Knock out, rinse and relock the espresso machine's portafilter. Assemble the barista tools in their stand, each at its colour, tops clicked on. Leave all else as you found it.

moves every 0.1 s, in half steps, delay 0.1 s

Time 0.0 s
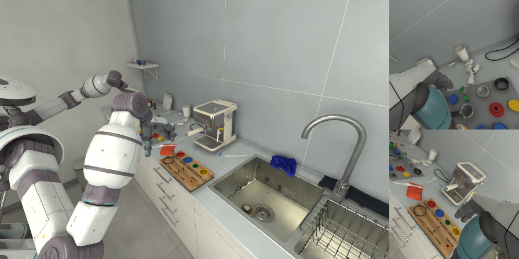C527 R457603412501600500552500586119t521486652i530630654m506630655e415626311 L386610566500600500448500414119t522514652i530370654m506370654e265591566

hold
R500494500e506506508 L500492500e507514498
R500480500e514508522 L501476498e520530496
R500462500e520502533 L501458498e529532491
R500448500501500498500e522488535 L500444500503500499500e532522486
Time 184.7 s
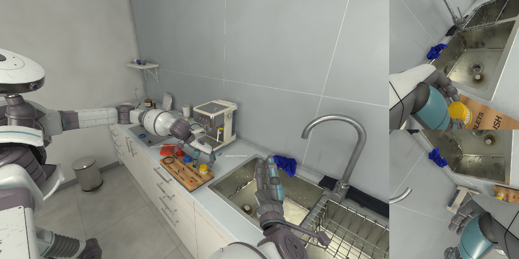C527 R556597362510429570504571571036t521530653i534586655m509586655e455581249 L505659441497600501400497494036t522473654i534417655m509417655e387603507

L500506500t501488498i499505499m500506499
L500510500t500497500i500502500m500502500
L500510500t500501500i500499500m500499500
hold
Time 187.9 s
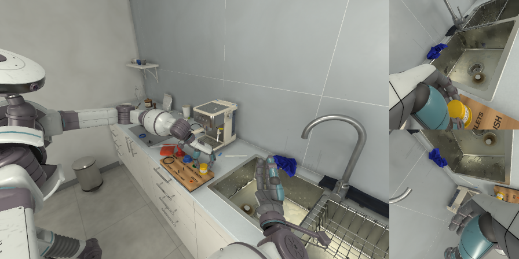C527 R556597362510429570504571571036t521530653i534586655m509586655e455581249 L506660441497600501400497494035t521472653i534417655m509416654e387603507

L500508500
Lt500499500i500499500m500499500
Lt500500499i500498500m500498500
L500502500t500504500i500494500m500494500
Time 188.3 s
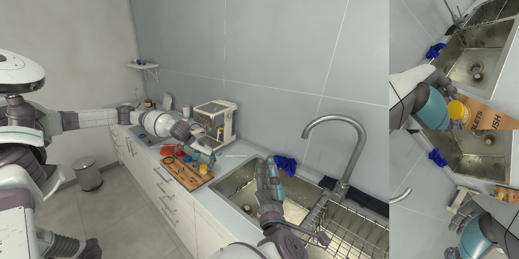C527 R556597362510429570504571571036t521530653i534586655m509586655e455581249 L506661441497600501400497494039t521475654i534415655m509415654e387605507

Lt500506500i500491500m500489500
L500496500t500507500i499490500m500489500
L500488500t500504500m500494500
L500476500t500501500e503480503
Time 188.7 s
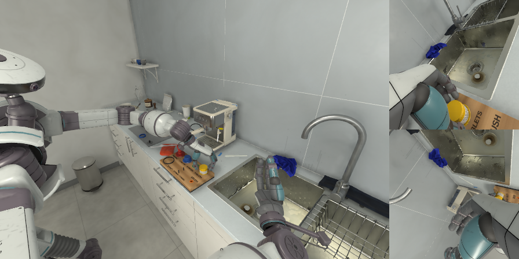C527 R556597362510429570504571571036t521530653i534586655m509586655e455581249 L505661441497600501400497494056t521481653i534405655m509404654e387605507

L500466500
L500470500
hold
hold
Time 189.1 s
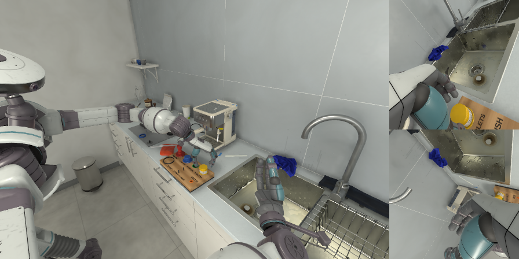C527 R556597362510429570504571571036t521530653i534586655m509586655e455581249 L505656441497600501400497494057t521481653i534403655m509403654e388601508

hold
hold
hold
hold
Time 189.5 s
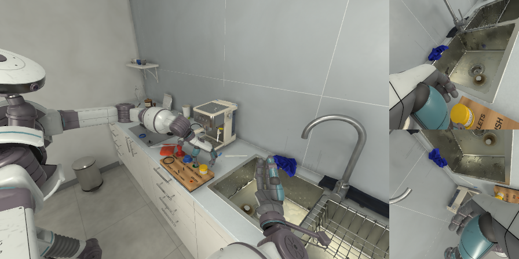C527 R556597362510429570504571571036t521530653i534586655m509586655e455581249 L506656441497600501400497494057t521481653i534403655m509403654e388601508

hold
L500500500
L495488509500498500500t500497500i500503500m500502500
L481458529500492500500t501496500i500501500m500501500
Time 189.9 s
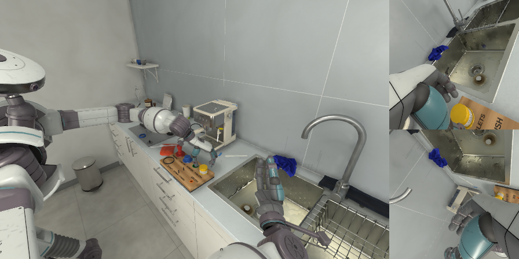C527 R556597362510429570504571571036t521530653i534586655m509586655e455581249 L505655441497600501400497494057t521481653i534403655m509403654e388601508

L464426553500484500500t501486498i500506499m500506499
L450410578500476500500t500499500i500502500m500502500e449450550
L438410593500472500500t500495500i500504500m500503500e439446555
L435412602500470500500t499506501i500499501m500499501e432448555
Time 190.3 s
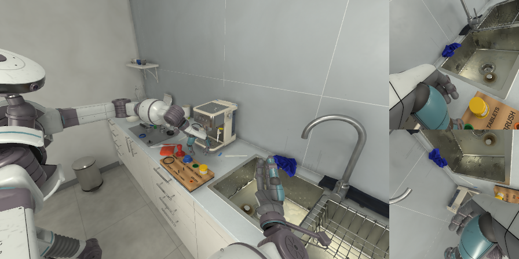C527 R556597362510429570504571571036t521530653i534586655m509586655e455581249 L498641453497600501402498481046t522473653i534408654m509407654e381595514

L432422603501470503500i500499500e430456550
L433432606501468503500t500504500e429462545
L430446609502466501500e423468545
L424472615499464502500e415482544
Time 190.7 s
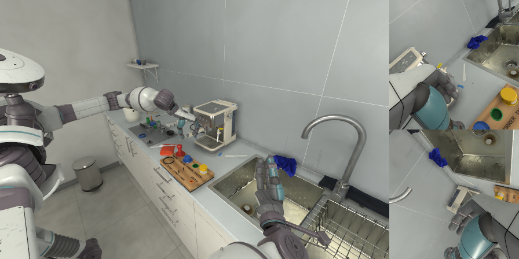C527 R556597362510429570504571571036t521530653i534586655m509586655e455580249 L484625474498600501408498460050t521477653i534407654m509406655e367585525

L421486623499464502500e410490540
L420500627502464501500e407496535
L418514626502462501500e407504531
L419520624501462503500e410506526
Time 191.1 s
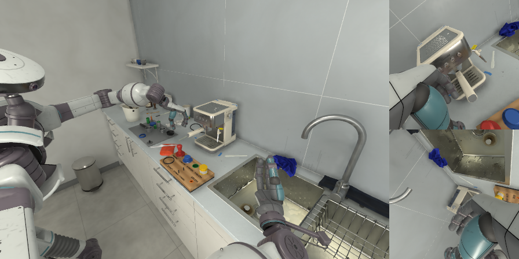C527 R556597362510430570504571571036t521530653i534586655m509586655e455581249 L468623499498600500421499439050t521477653i534407654m509406655e348583534

L420520625501462503500e412506522
L421524623502462501500e413506518
L421528623500462500500e414508515
L420526625502464501500e420508510
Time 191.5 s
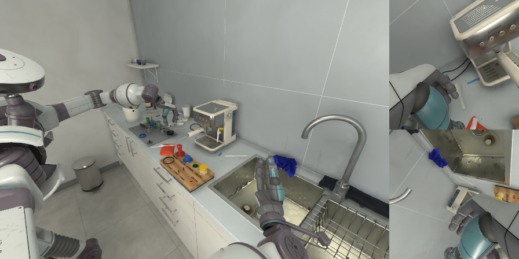C527 R556597362510430570504571571036t521530653i534586655m509586655e455581249 L452627524498600500440498420050t521477653i534407654m509406655e330585538

L420526625502464501500e425506508
L419526622502462501500e428506505
L419528622502462501500e434506502
L421524623502464501500e441504500
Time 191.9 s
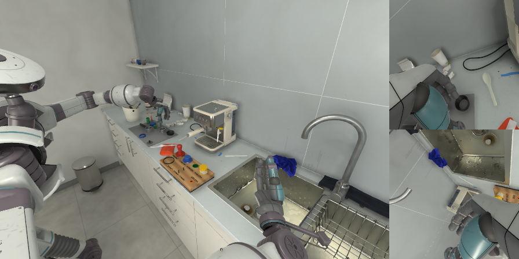C527 R556597362510430570504571571036t521530653i534586655m509586655e455581249 L436633549498600499463499407050t521478653i534407654m509406655e314586540

L421528623502464501500e448504499
L421526623502462501500e452502498
L421526623503462499500
L421528623502464501500
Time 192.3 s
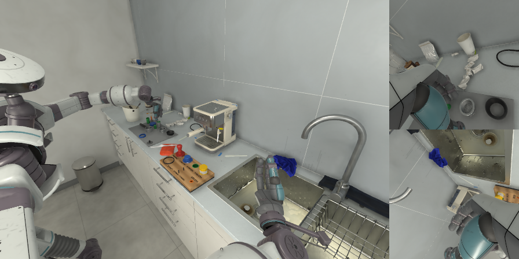C527 R556597362510429570504571571036t521530653i534586655m509586655e455581249 L420638575498600499489499401050t521478653i534407654m509406655e303587540

L421526623502464501500e475506498
L421524623503464499500e484502499
L422528621503462499500e490504499
L422526621503462499500e500504500
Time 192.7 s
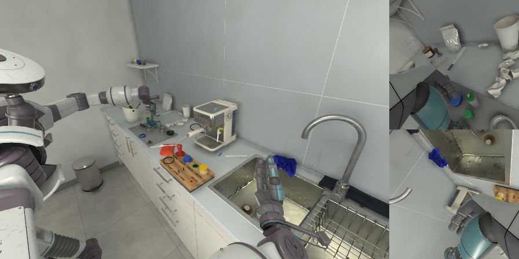C527 R556597362510430570504571571036t521530653i534586655m509586655e455581249 L403644600499600499515499401050t521478653i534407654m509406655e297588540

L422530619502464501500e511510500
L428528617502466501500e519508500
L437532601502470501500e525510500
L455540575504478501500e525514500
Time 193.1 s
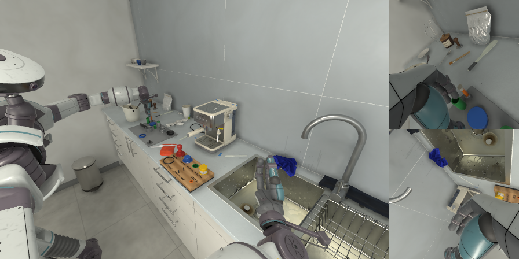C527 R556597362510430570504571571036t521530653i534586655m509586655e455580249 L388649624500600498539499408050t521478653i534407654m509406655e299589540

L470538549504486499500e519514500
L484532526504492499500
L494520513502496501500
hold
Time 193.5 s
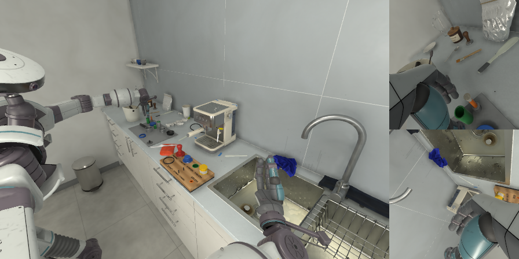C527 R556597362510429570504571571036t521530653i534586655m509586655e455580249 L382657634500600500548500412050t521478653i534407654m509406655e303592540

hold
hold
L500500500
hold
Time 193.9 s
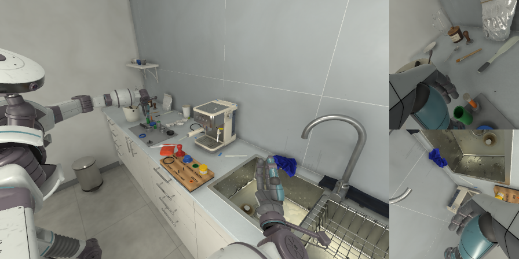C527 R556597362510429570504571571036t521530653i534586655m509586655e455580249 L382657634499600500548500412050t521478653i534407654m509406655e303593540

hold
hold
hold
L502512501t500496500i500503500m500504500
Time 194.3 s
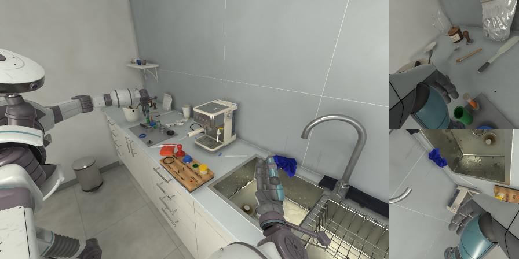C527 R556597362510429570504571571036t521530653i534586655m509586655e455580249 L382657634499600500548500412050t521478653i534407654m509406655e303593540

L502524501501500498500t500494500i500504500m500505500
L500534500i500504500m500505500
L500532500t500496500i500504500m500505500
L500526500t500496500i500504500m500505500
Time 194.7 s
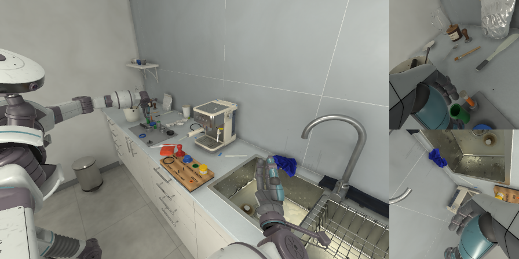C527 R556597362510430570504571571036t521530653i534586655m509586655e455580249 L382662634500600500548500412041t522472653i534411654m509411655e304594539

L500518500i500504500m500505500
L500510500t500496500i500504500m500505500
Lt500496500i500504500m500505500
Lt500496500i500504500m500505500
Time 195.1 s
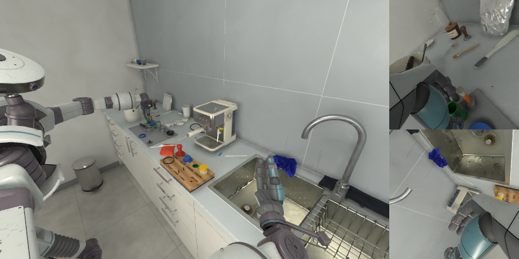C527 R556597362510429570504571571036t521530653i534586655m509586655e455580249 L382665634500600500548500412031t522468653i534416654m509418655e304596539

Lt500496500i500504500m500506500
Lt500496500i500504500m500506500
Lt499501500i500504500m500500499
Li500504500
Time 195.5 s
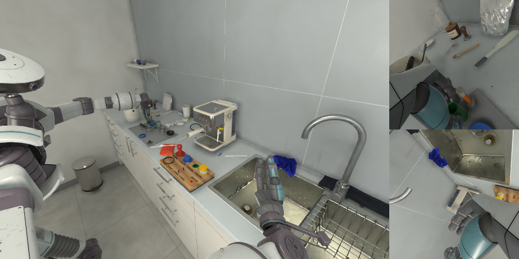C527 R556597362510429570504571571036t521530653i534586655m509586655e455580249 L382665634500600500548500412024t522466654i534421654m509422656e304596539

Li500505500
Lt500493498i500501499m500504499
Lt501486497i499502499m500507499
Lt502486497i499502499
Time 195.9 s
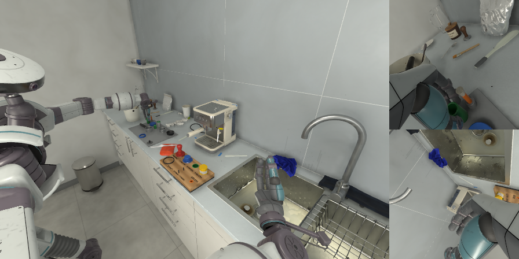C527 R556597362510429570504571571036t521530653i534586655m509586655e455580249 L382665634500600500548500412023t521466653i534423654m509422654e304596539

Lt502486497i499505499m500507498
Lt501488497i499506498
L502486494
L504460482500504500500
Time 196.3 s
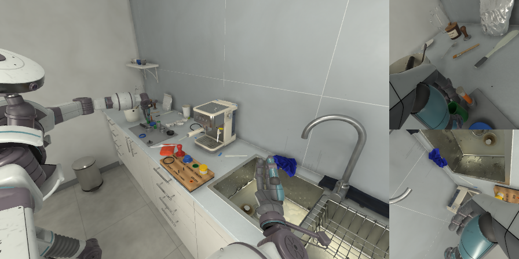C527 R556597362510429570504571571036t521530653i534586655m509586655e455580249 L382665634500600500548500412022t522464653i534422654m509422655e304596539

L514438454500512500500e463472502
L525432416500522500500e445468500
L541440383500532500500t501485496i499506498m499509496e439474498
L546454368497536501500t501483496i499507498e446484496
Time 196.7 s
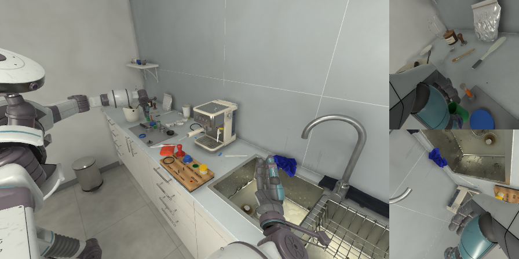C527 R556597362510429570504571571036t521530653i534586655m509586655e455580249 L386654622500600501539501408022t522464653i533422654m509422655e297592539

L552466363497538501500t501482495i499508498m499510496e459486496
L554472364496538501500
L556478363496538501500
L561480362496538501500
